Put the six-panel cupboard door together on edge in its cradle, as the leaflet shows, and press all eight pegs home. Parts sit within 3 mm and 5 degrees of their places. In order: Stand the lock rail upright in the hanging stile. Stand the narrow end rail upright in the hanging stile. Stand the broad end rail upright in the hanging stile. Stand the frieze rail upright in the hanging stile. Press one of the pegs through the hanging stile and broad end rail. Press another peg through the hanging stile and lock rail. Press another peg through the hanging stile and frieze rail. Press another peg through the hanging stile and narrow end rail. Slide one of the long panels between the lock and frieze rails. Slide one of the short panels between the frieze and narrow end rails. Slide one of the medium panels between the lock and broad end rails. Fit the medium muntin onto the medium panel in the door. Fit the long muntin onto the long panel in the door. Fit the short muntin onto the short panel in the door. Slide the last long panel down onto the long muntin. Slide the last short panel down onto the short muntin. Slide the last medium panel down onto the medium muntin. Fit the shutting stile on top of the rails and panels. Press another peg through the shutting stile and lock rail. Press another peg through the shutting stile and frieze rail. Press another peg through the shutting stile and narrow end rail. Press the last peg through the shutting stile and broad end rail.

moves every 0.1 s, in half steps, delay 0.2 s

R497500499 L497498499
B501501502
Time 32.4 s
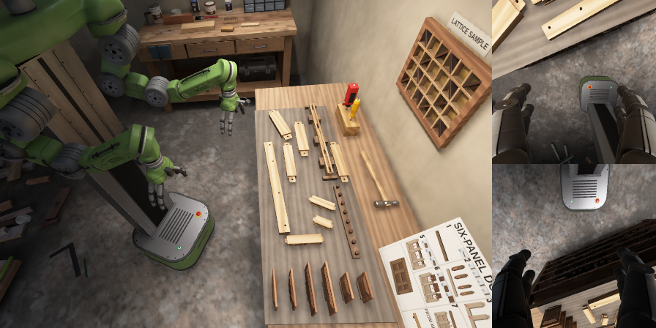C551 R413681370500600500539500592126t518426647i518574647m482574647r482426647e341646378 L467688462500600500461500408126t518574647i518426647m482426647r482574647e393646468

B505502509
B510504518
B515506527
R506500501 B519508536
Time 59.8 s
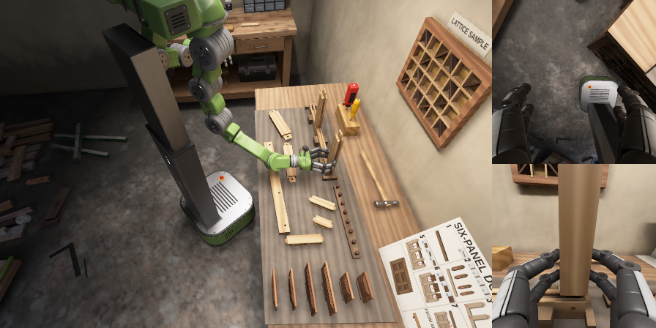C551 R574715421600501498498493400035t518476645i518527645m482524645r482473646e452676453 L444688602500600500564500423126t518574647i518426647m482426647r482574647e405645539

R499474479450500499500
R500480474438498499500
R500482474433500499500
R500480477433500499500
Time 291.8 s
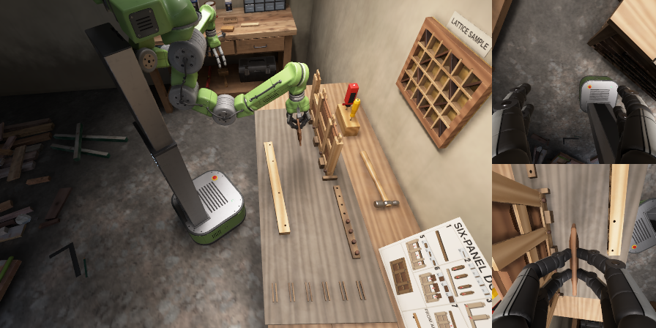C551 R541685453514599506401514501002t518492646i518510646m482509647r482491647e464658448 L436688601500600500558500419126t518574647i518426647m482426647r482574647e393647541

R548440592496498509500
R547438593496498509500
R545438594496498509500
R545440594497500507500
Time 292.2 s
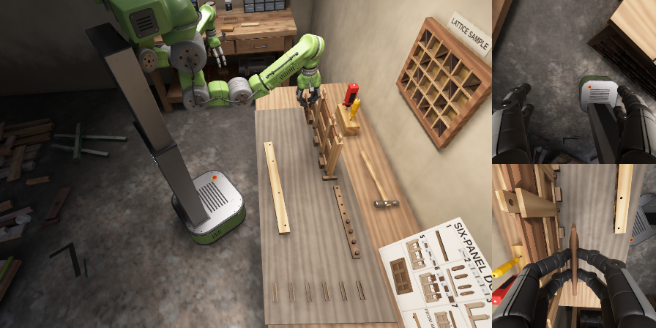C551 R552673474507600503400507500002t518492646i518510646m482509647r482491647e480643456 L436688601500600500558500419126t518574647i518426647m482426647r482574647e393647541

R547440593498500504500
R546442592
R547452586
R545464576
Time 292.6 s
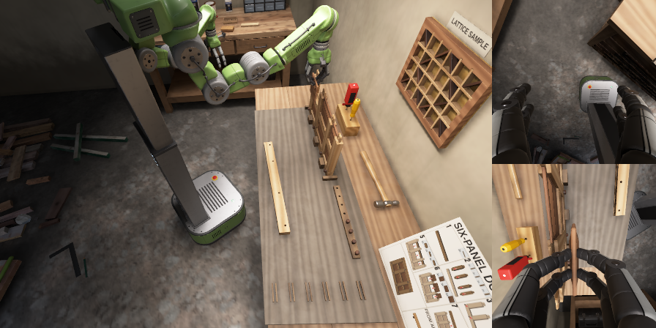C551 R561662492500600500400500499002t518492646i518510646m482509647r482491647e496625469 L436688601500600500558500419126t518574647i518426647m482426647r482574647e393647541

R537476555
R526488531
R514496510
R503498501
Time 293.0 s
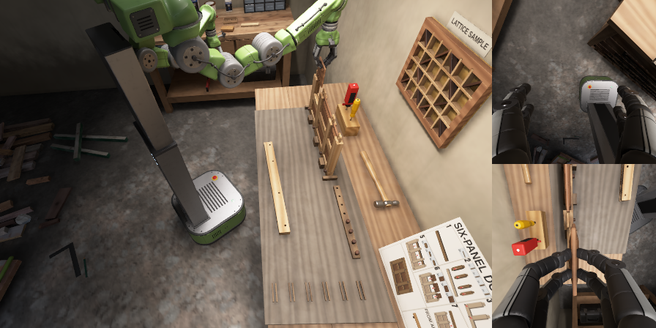C551 R572653511499600499400499499002t518492646i518510646m482509647r482491647e507615480 L436688602500600500558500419126t518574647i518426647m482426647r482574647e393647541

R498498497502500499500
hold
hold
R498504497
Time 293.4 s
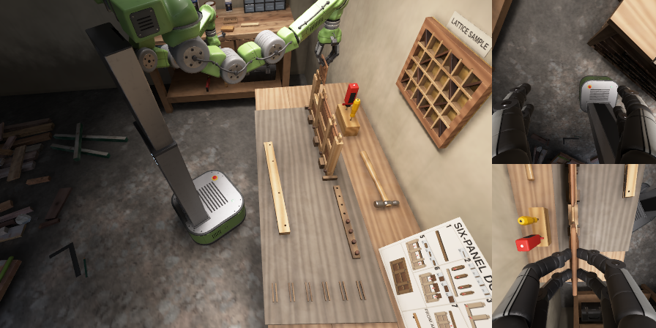C551 R574652514500600500400500499002t518492646i518510646m482509647r482491647e509615481 L436688601500600500558500419126t518574647i518426647m482426647r482574647e393647541

R500512496500498500500
R499522494e500510500
R497528495e496512498
R496534498e496516500
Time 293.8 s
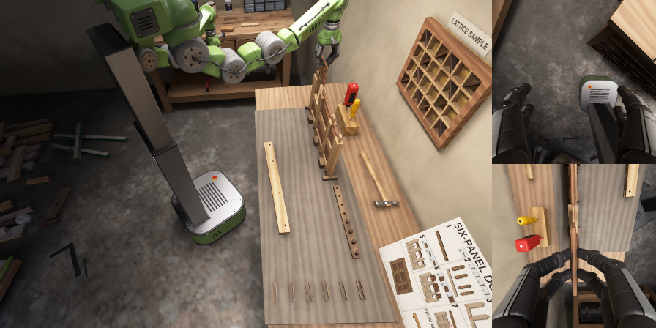C551 R575654513500600500400500498002t518492646i518510646m482509647r482491647e509616481 L436688601500600500558500419126t518574647i518426647m482426647r482574647e393647541

R496536498e497522499
R496542498e496526498
R498552497i500484492
R499566498
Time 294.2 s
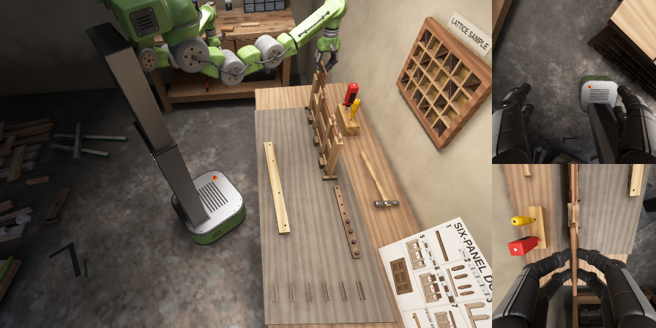C551 R575661513500600500400500498002t518492646i518510646m482509647r482491647e508619480 L436688601500600500558500419126t518574647i518426647m482426647r482574647e393647541

R497576499
R496566498
R496546498
R496526498
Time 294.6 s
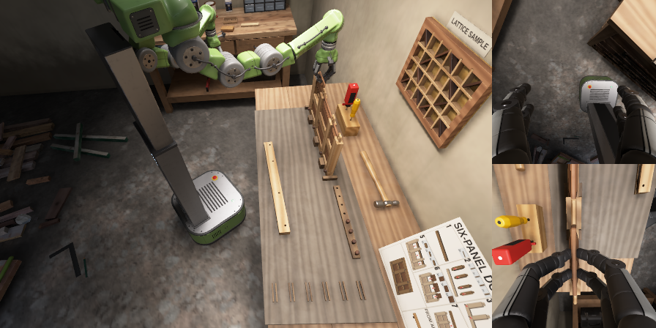C551 R575676513499600500400499498002t518491646i518509646m482509647r482491647e507628479 L436688601500600500558500419126t518574647i518426647m482426647r482574647e393647541

R496516498t500508496i500488494m500488495r500512495
Rt500503499i500496499m500496499r500504499
Rt500499500i500501500m500501500r500499500
Rt500499500i500501500m500501500r500499500
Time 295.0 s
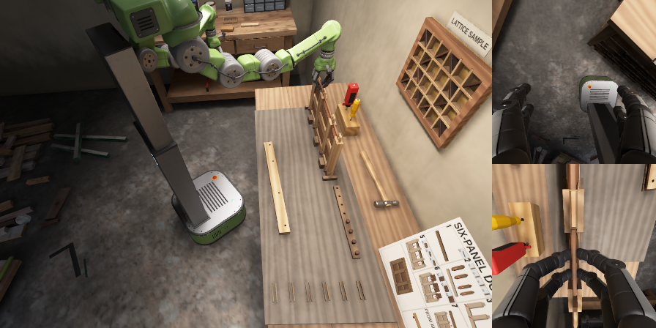C551 R575683513500600500400500498002t518491646i518509646m482509647r482491647e506632479 L436688601500600500558500419126t518574647i518426647m482426647r482574647e393647541

Rt500498500i500502500m500502500r500498500
Rt500498500i500502500m500502500r500498500
Rt500494499i500506499m500507499r500493499
Rt500494500i500506500r500493499
Ri500504500r500495499
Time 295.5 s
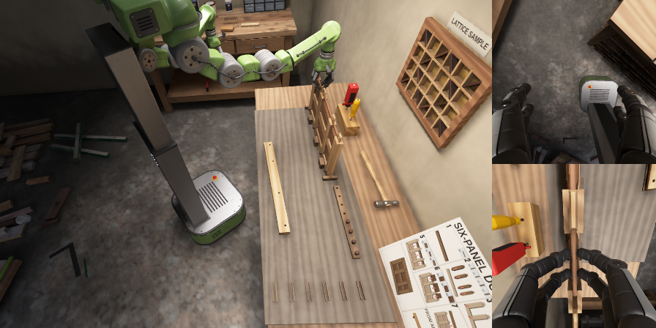C551 R575683513500600500400500498007t518489647i518512647m482512648r482489647e506632479 L436688601500600500558500419126t518574647i518426647m482426647r482574647e393647541

Rm500502500r500498500
hold
hold
hold
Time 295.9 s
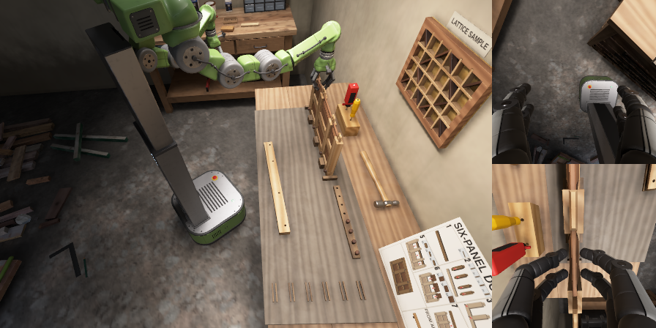C551 R575684513500600500400500498018t518483647i518517646m482518647r482482647e506632479 L436688601500600500558500419126t518574647i518426647m482426647r482574647e393647541

hold
hold
R497496499
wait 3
R496488498
R495474496
R490454485
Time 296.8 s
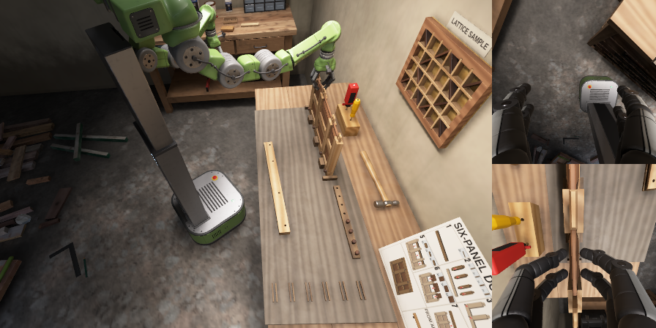C551 R575683513500600500400500498018t518483647i518517646m482518647r482482647e506632479 L436688601500600500558500419126t518574647i518426647m482426647r482574647e393647541

R483444466t500497500i500503500m500502500r500498500
R477446437507502500500t500491500i500509500m500508500r500492500
R470460410515506502500t500486500i500514500m500513500r500487500
R463482391525510503500t500487500i500514500m500514500r500486500
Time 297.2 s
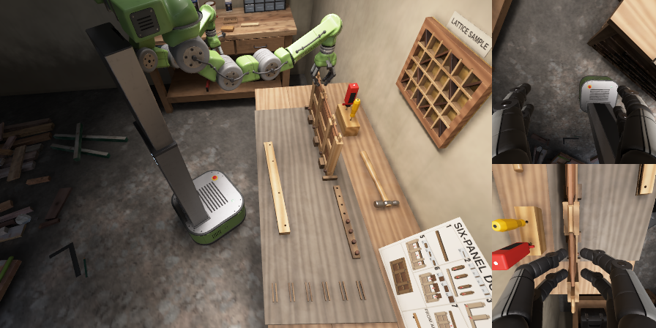C551 R573675510500600500400500498019t518482647i518518646m482518647r482482647e505630477 L436689602500600500558500419126t518574647i518426647m482426647r482574647e393647541

R457504383534514505500
R451524384536514505500
R448536391535514507500
R444544396529512505500
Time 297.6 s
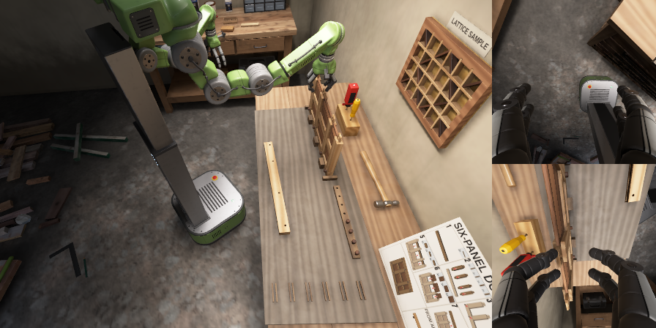C551 R566670488501598519400500505049t518467647i518532646m482532647r482468647e496639460 L436688601500600500558500419126t518574647i518426647m482426647r482574647e393647541

R441550402524508504500
R437554407518506503500
R435558408513504501500
R436560410
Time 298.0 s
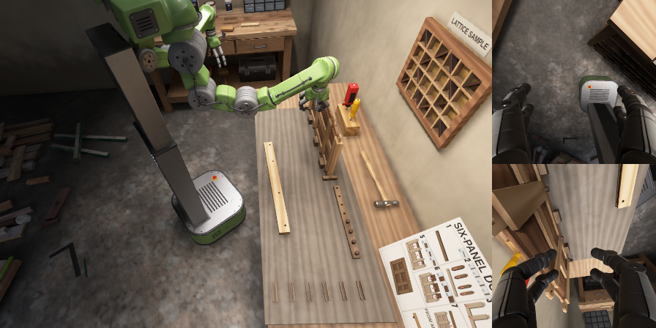C551 R556678469501592538401496513051t518466647i518534646m482534647r482466647e482652445 L436688601500600500558500419126t518574647i518426647m482426647r482574647e393647541

R436562413501498502500
R435564416496496500500
R435566418488494500500
R436566420483492499500
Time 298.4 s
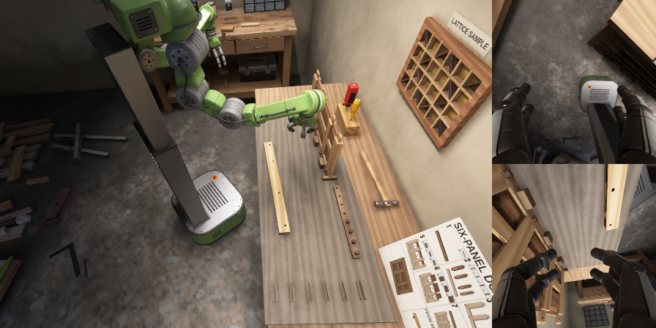C551 R541692447502589546401494515051t518466647i518534646m482534647r482466647e469658439 L436688601500600500558500419126t518574647i518426647m482426647r482574647e393647541

R434568421478490499500
R433568424473486498500
R434570425467484497500
R441568433461482498500
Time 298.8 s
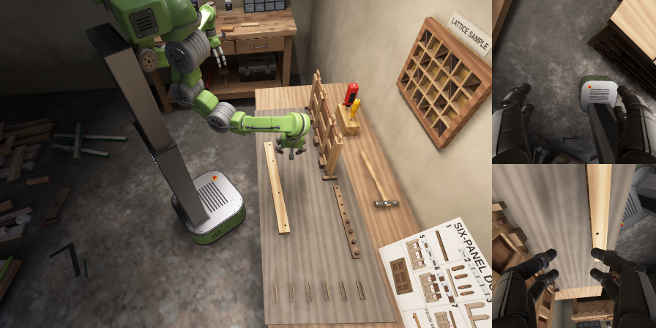C551 R527707429501593536401497510051t518466647i518534646m482534647r482466647e458662439 L436688601500600500558500419126t518574647i518426647m482426647r482574647e393647541

R448562443460482497500
R463546460466484498500
R478530476476488499500
R488514489486494500500
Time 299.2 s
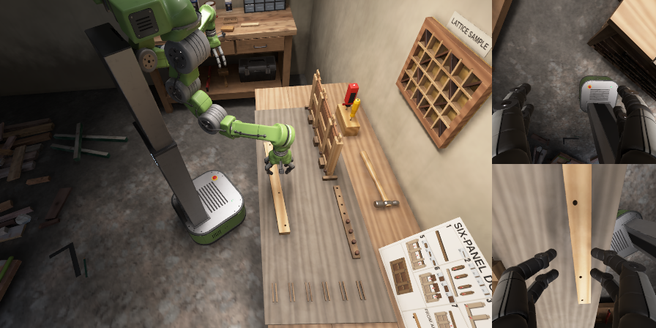C551 R514722414500599512400500497051t518466647i518534646m482534647r482466647e447667443 L436688601500600500558500419126t518574647i518426647m482426647r482574647e393647541

hold
hold
hold
hold
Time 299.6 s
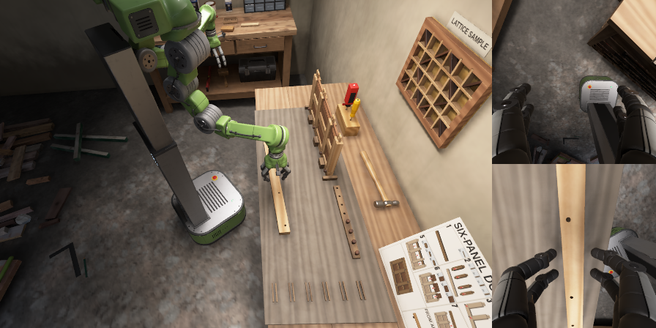C551 R511726410500600500400500492051t518466647i518534646m482534647r482466647e444668445 L436688601500600500558500419126t518574647i518426647m482426647r482574647e393647541

hold
R500502500
Re497464502
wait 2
R499512498
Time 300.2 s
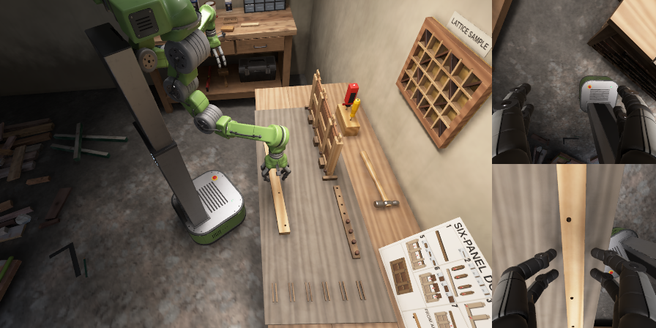C551 R512726410500600500400500492051t518466647i518534646m482534647r482466647e444668445 L436688601500600500558500419126t518574647i518426647m482426647r482574647e393647541

R499526498
R499536498
R497540499501502497500
R497534499
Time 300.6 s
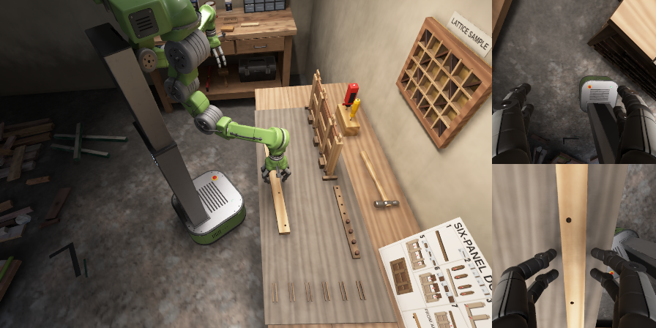C551 R512730410500600500400500492051t518466647i518534646m482534647r482466647e444669445 L436688601500600500558500419126t518574647i518426647m482426647r482574647e393647541

R499520498
R497508499
hold
hold
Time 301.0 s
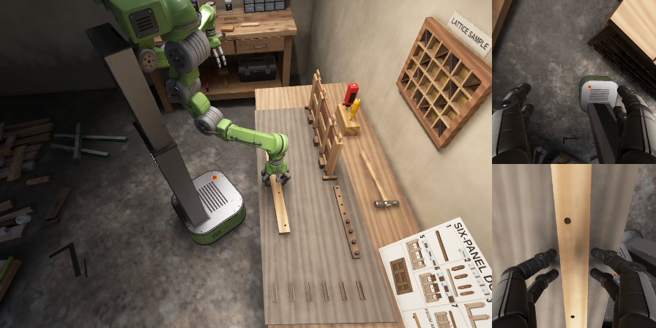C551 R512736410500600500400500493051t518466647i518534646m482534647r482466647e444671445 L436688601500600500558500419126t518574647i518426647m482426647r482574647e393647541

Rt500503500i500498500m500497500r500503500
Rt500505500i500492500m500495500r500505500
Rt500505500i500490500m500495500r500505500
Rt500505500i500495500m500494500r500505500
Rt500501500i500501500m500494500r500505500
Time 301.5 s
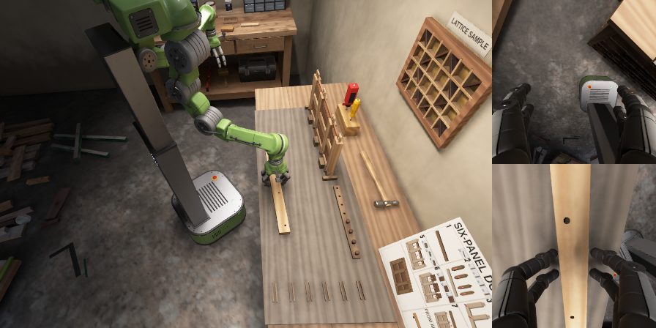C551 R512736410501600500400501493047t518469647i518532646m482532647r482468647e443671446 L436688601500600500558500419126t518574647i518426647m482426647r482574647e393647541

Rt500502499i500498499m500498499r500502499
Rt500512496i500482495m500484495r500516495
Rt500523492i500467488m500469488r500531488
Rt500530488i500459481m500460481r500540481
Rr500539482
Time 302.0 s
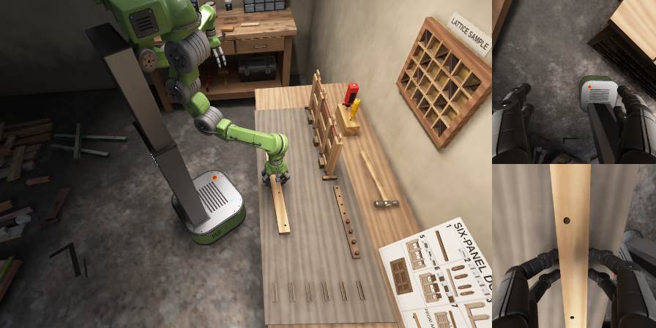C551 R512736410501600500400501493039t518472646i518527646m482527646r482472646e443671446 L436688601500600500558500419126t518574647i518426647m482426647r482574647e393647541

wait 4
R499496498
hold
hold
hold
R497484499
R497472499
R497464499
R498462501
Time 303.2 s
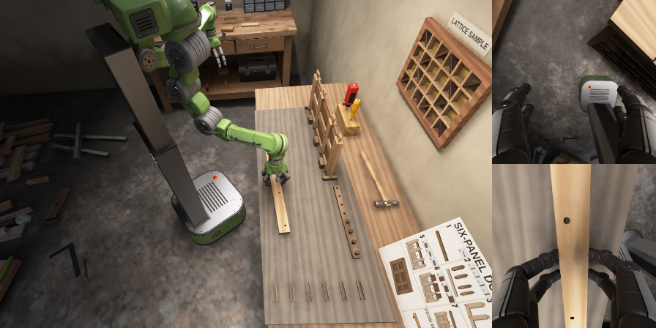C551 R512735410501600500400501493037t518473646i518526646m482527646r482473646e443671446 L436688601500600500558500419126t518574647i518426647m482426647r482574647e393647541

R500474500
hold
R497498499
hold
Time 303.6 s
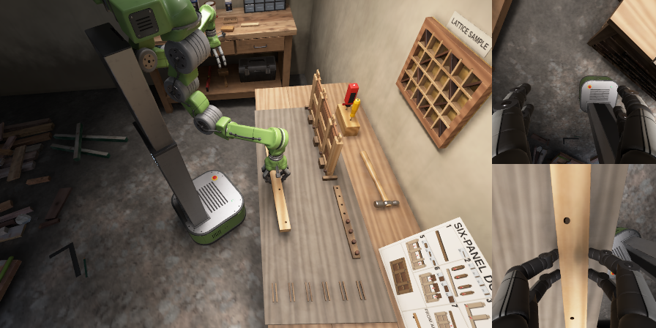C551 R512729410501600500400501493037t518473646i518526646m482527646r482473646e443669446 L436688601500600500558500419126t518574647i518426647m482426647r482574647e393647541

hold
hold
hold
R497498499
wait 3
B502492500
B505478500
B507464499
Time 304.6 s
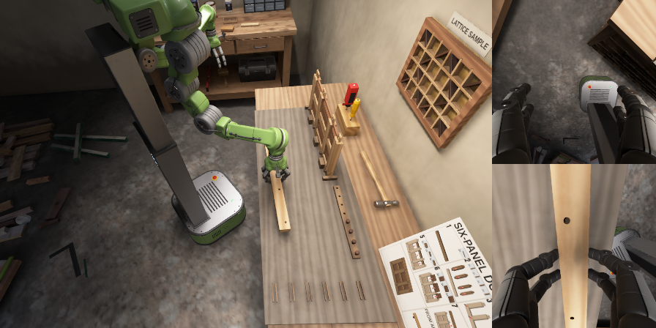C551 R512729410501600500400501493037t518473646i518526646m482527646r482473646e443669446 L436688601500600500558500419126t518574647i518426647m482426647r482574647e393647541

B509457499
B509457499
B508463499
B505475499
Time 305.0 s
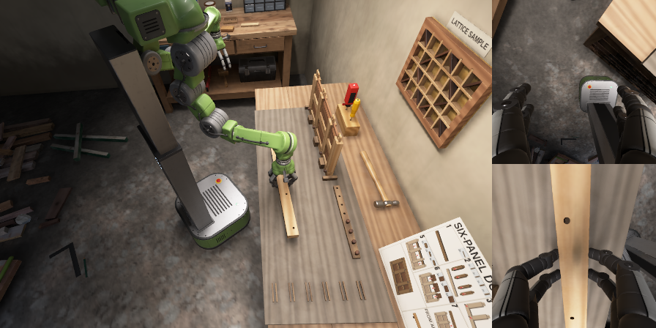C551 R521728401501600500400501493037t518473646i518526646m482527646r482473646e454669436 L446689593500600500558500418126t518574647i518426647m482426647r482574647e403647532

hold
hold
hold
hold
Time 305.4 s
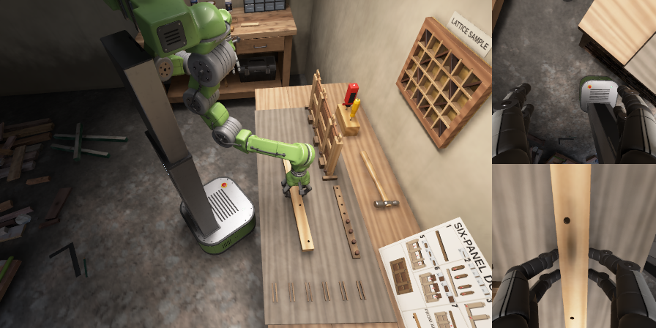C551 R532730391500600501400500493037t518473646i518526646m482527646r482473646e461669428 L457688582499600501558501418126t518574647i518426647m482426647r482574647e412647524

hold
hold
hold
hold
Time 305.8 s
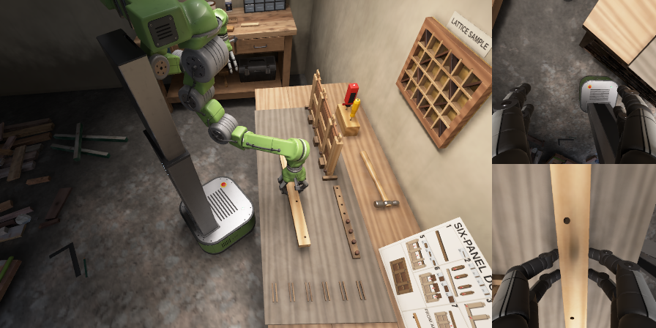C551 R529728393501600500400501493037t518473646i518526646m482527646r482473646e461669429 L454689585500600500558500418126t518574647i518426647m482426647r482574647e411647525

hold
hold
R503480508
R517466513497498499500
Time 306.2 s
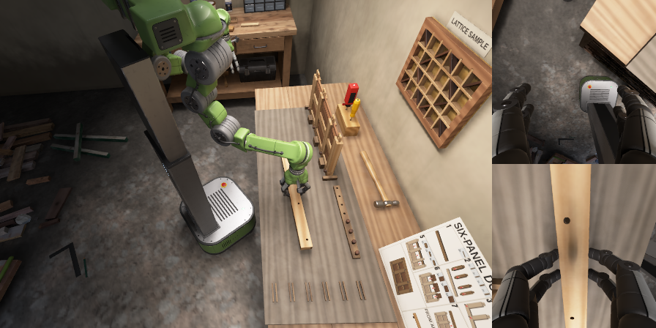C551 R530729392501600500400501493037t518473646i518526646m482527646r482473646e461669428 L456688584500600500558500418126t518574647i518426647m482426647r482574647e412647524

R530446521491492501500
R534430528484484501500
R537424533472474501500
R535424537462464500500
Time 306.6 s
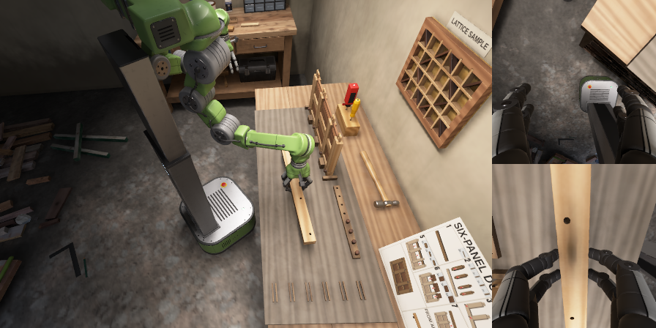C551 R532724395501600498400501492037t518473646i518527646m482527646r482473646e463668428 L455688584500600500558500418126t518574647i518426647m482426647r482574647e412647525

R533426538455458500500
R533428538453458501500
R533430538453456501500
R533432538454456503500
